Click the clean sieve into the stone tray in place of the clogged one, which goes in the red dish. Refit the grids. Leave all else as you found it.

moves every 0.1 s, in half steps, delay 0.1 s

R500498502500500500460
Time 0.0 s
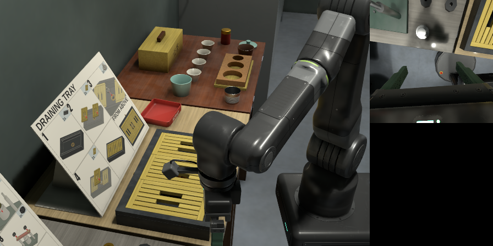C534 R515675409500600500499500600110e580575461

R499500516500502500460
R496500540500506500460
R490502570500508500500
R482504595500508500460
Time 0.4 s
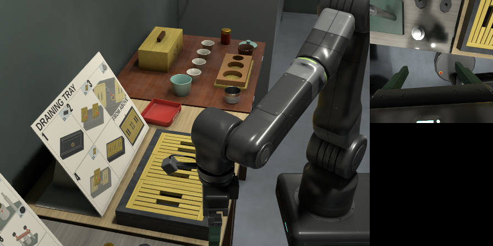C534 R515675414500600500502500600095e580574463

R482508609500508500460
R481510613500508500460
R481514613500508500477
R481518613502508502500
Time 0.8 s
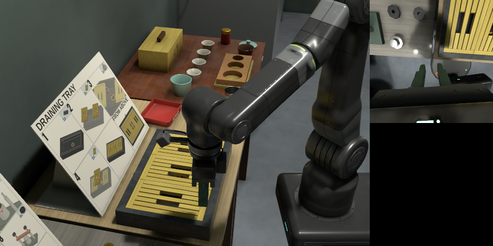C534 R510677437501600499508501600022e583573471

R482524611502508502500
R482526611502508500500
R480528609502508500500
R482530609502508500500
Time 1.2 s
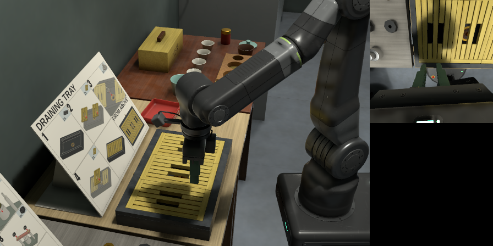C534 R506682461500600500514500599022e582572476

R482530609500506500500
R482530609500506500500
R482526595502508502500
R488520573502508502500
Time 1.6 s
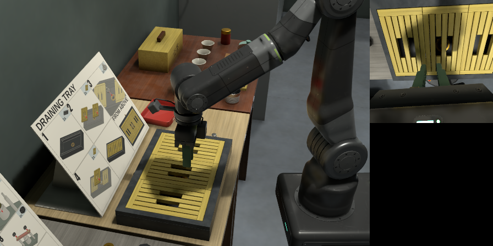C534 R502689483500600499519501598022e576573480

R493512546502506500500
hold
hold
hold
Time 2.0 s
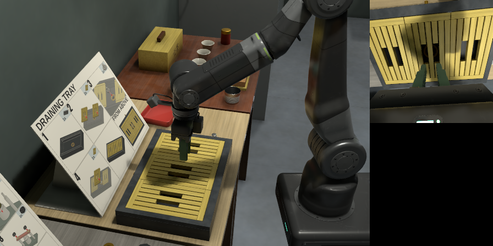C534 R501691491500600499523501597022e572574482

R500502500
R492516502
R484534503
R484552503
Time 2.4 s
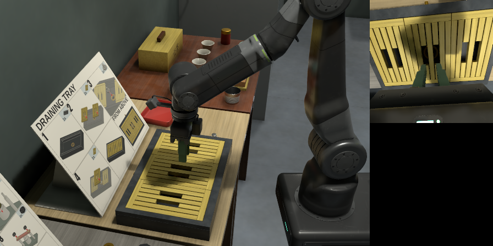C534 R500693492500600500523500597022e571574482

R486562503
R494552502
R500536500
R502520500
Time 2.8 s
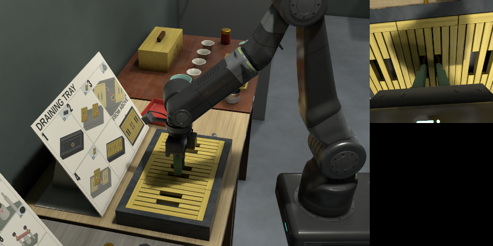C534 R497705492500600500523500597022e560578481

R500512500
R500506500
R502502500
hold
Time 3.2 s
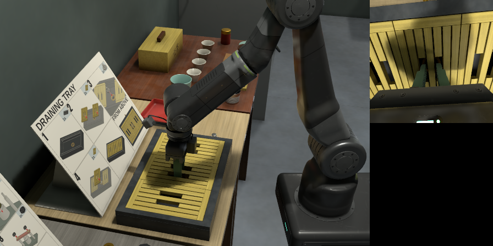C534 R497707492500600500523500597022e557579481

R502498500502500500478
hold
hold
hold
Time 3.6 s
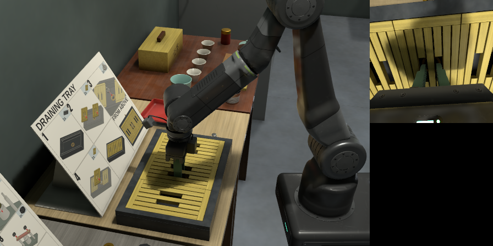C534 R497707492500600501523499597022e557579481

hold
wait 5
R504498500
hold
hold
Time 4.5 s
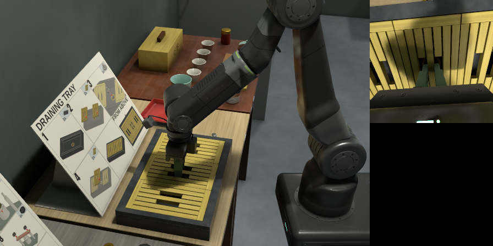C534 R497707492500600500523500597013e557579481

hold
R502484500
R500468498
R497458480
R492460459
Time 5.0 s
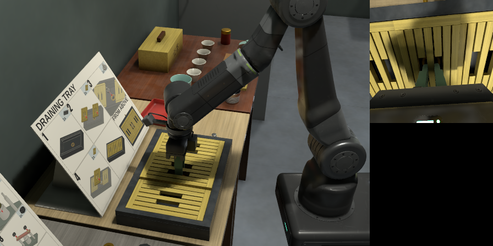C534 R497704492500600500523499597013e560578481

R484474433
R481490417
R479498409
R481500413
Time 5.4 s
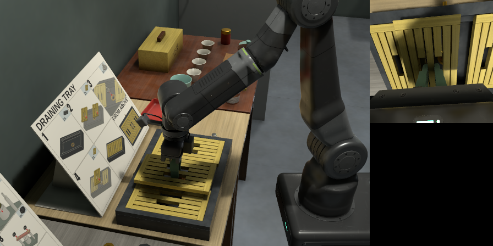C534 R494699479500600501523499597013e562577476

R486512433
R492524459
R495524484
R498516496500500502510
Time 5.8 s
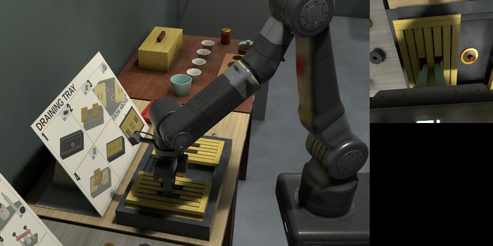C534 R491702465500600501523499597013e558580470

R502508500500500502509
hold
R502498502
hold
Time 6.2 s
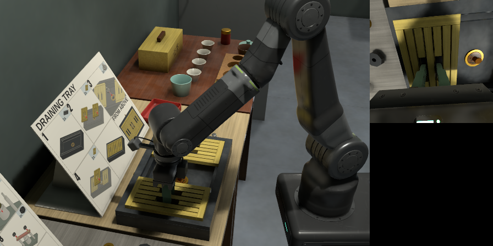C534 R491704464500600501523499597022e556580469

hold
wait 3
R502486500
R504472504500500500511
R507464520
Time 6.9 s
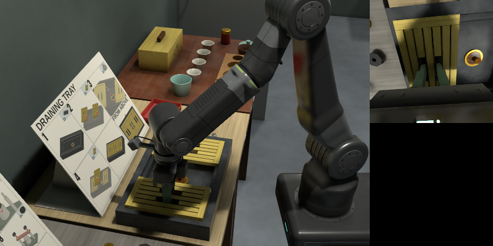C534 R491703464500600501523499597022e557580470

R512466543
R516478569
R521494587
R523506593
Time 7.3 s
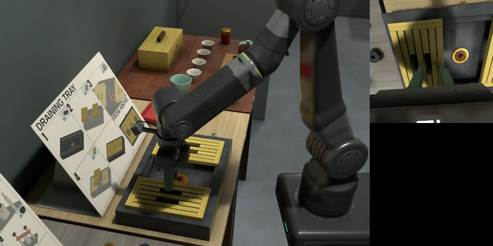C534 R493697472499600501523500597033e563577474

R523514587
R518536565
R512554539
R505556516
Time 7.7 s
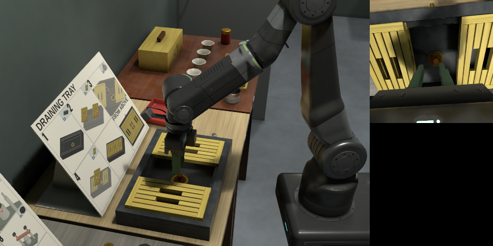C534 R497701490499600500523500597033e562577480

R502544506
R502530502
R502518500
R500508498
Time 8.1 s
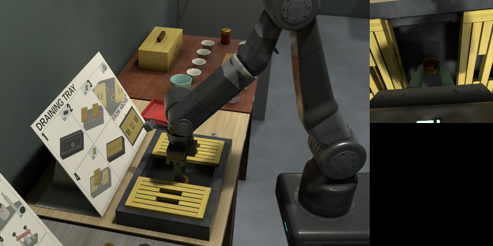C534 R497711492500600501523499597033e555580480

hold
hold
R502498500500500500467
hold
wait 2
